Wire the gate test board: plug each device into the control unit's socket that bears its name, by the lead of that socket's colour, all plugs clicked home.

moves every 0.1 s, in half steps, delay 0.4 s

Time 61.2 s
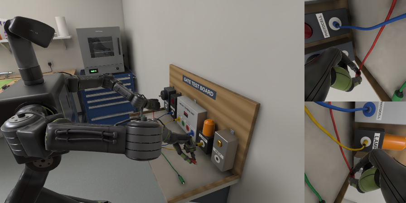C525 R538632384549564440579498562001t514535624i517558626m506544567r490540559l479540553e492564330 L499632502494556583401489500001t515465624i516442626m507456566r490460559l479460553e422581509

R487482552502464501500 L504484498507532515500
R488486551500464500500m500500499r499502499l500501499 L504486498507532515500
R488488551500466500500t502514496i502485495e500488510 L506488499507532515500i502512496r500498499
R488490551500466500500t502513496i502486495 L506490499507532515500e489476509
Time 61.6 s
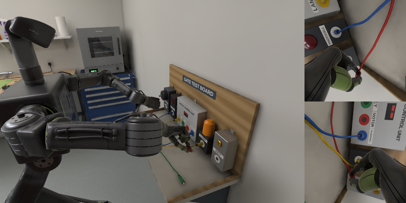C525 R535628397562563454560498580002t514535624i516558626m507545564r490541557l478541552e492562330 L501627502508551586406476523002t515465624i516442626m507456563r490459557l479459552e418576513

R488492548499466502500 L504492501508532516500
R491494547500466500500t502515495i502486494 L504494501508532516500
R489496549500466500500t503517494i503483493 L506498499507532515500
R488498548500466500500t503520493i503481492 L506498499507532515500
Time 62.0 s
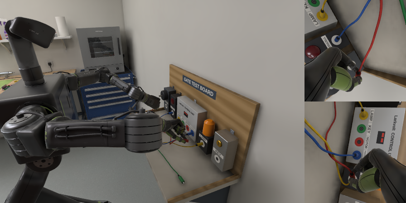C525 R533625409572564472537499593002t514534624i516557626m507545563r490543556l478542551e492559331 L503625502523548585417464543002t515465624i516442626m507455563r490458556l478458551e415572515

R491498547502466501500t504523492i504478491 L506498499507532515500
R493500544502466501500t504525490i505476489 L506500502507532515500
R498504538500464500500t504527489i505474488 L509502504508532516500
R503510530500464500500 L510508503508534516500
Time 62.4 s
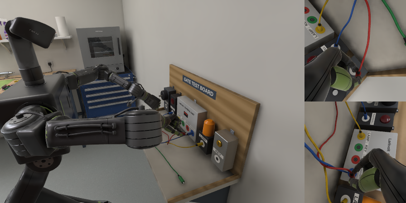C525 R531624421577563491512500599002t514534624i516557625m507545563r490543556l478542551e492558332 L505624502538547580435452559002t515465624i517442626m507455563r490457556l478458551e412568517

R514516518500466500500 L516514504508534513500
R521522508499468502500 L519518508508530513500
R514514501502480501500 L514510505506518509500
Rt504524490i504477489 Lt503487496
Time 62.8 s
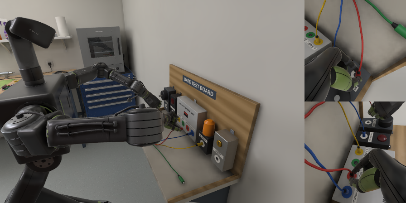C525 R530625431576564511486500599001t514535624i516557626m507545563r490543556l478542551e492558334 L508625502551548572457441569002t515465624i517442626m507455563r490457556l478458551e411564518

R498498496500500500500t503516495i502484494
Rt503512496i502487495
hold
Rt503513496
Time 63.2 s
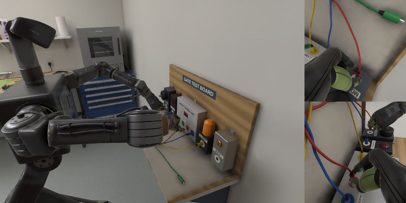C525 R534629434573564525468500595001t514535624i516557626m507545563r490543556l478542551e492559335 L511629503559549564475436572002t515465624i517442626m507455563r490457556l478458551e414563516

Ri502488496
L498500496
Le508494496
hold
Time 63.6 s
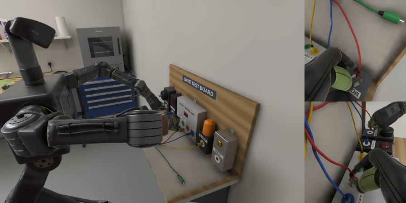C525 R534629434573564525468500595002t515534624i516557626m507545563r490543556l478542551e492559335 L511628503559549564475436572002t516465624i517442626m507455563r490457556l478458551e414563516

hold
hold
L497498498
R502496501 L500498497500504500500
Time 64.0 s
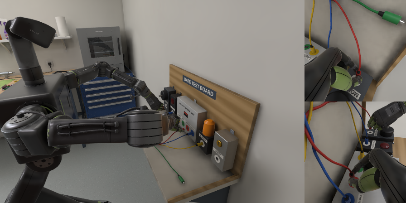C525 R534629434573564525468500595002t515534624i517558626m507545563r490543556l478542551e492559335 L511629503559549564475436572002t516465624i517442626m507455563r490457556l478458551e414562516

R508494506501504498500 L507496497501508498500
R513494507501506498500 L513496499501508498500
R514498505500504500500 L513498502
R516498502 L515496503
R514496501 L515496503
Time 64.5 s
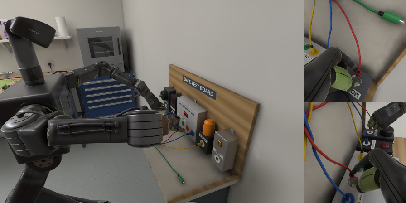C525 R534629434573564524468500595002t515534624i517558626m507545563r490543556l478542551e492559335 L511629503560549563476436573002t516465624i517442626m507455563r490457556l478458551e414562516

R514496498 L512496504501500498500
R511498498t501516495i502484494 Lt500485495i502516494
Rt501518494i502482493 L506496502t500483494i502519493
Rt501521492i503479491 Lt500480493i503521491
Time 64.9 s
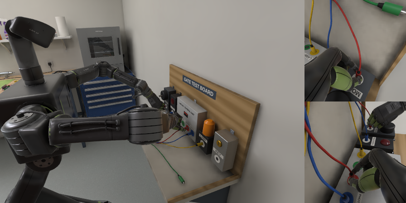C525 R537629436573564523471500596002t515534624i517558626m507545563r490543556l478542551e492559338 L514629503562549561478436573001t516465624i517442626m507455563r490457556l478458551e415562515

Rt502523491i505477490 Lt501478491i504523490
Rt502526489i505474488 Lt501475490i505526488
Rt502527489i504473487 Lt501474489i504527487
hold
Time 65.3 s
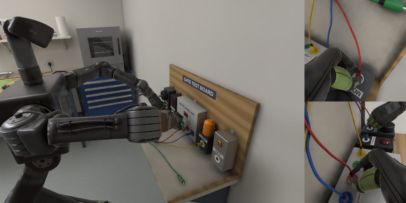C525 R538628436573564523470500595002t516535624i516557626m507545563r490543556l478542551e492559339 L515629503562549561478436573001t517465624i516442626m507455563r490457556l478458551e416562515

R511498495 L508496503
R515498496 L512494504
R521498495 L517492507
R526498494 L520492510
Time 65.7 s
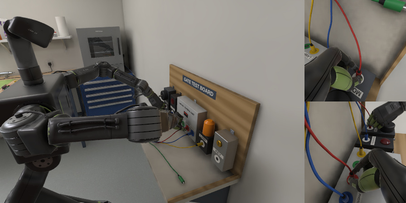C525 R538629436573564523470500595001t516535624i516557626m507545563r490543556l478542551e492559339 L515629504562549561478436573001t517464624i517442626m507455563r490457556l478458551e417562515

R526498494 L520492510
hold
hold
R514498495 L509494504
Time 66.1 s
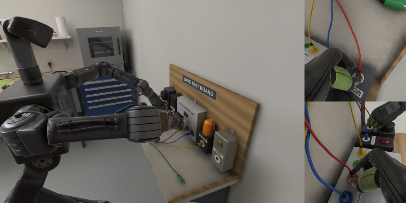C525 R539629436573564523470500595001t516535624i517557626m507545563r490543556l478542551e492559339 L516628504562549561478436573000t517464624i517442626m507455563r490457556l478458551e417562514

R506498495 L502496501
R498498496 L497496498
R492496497 L492496497
R494496495 L494496495
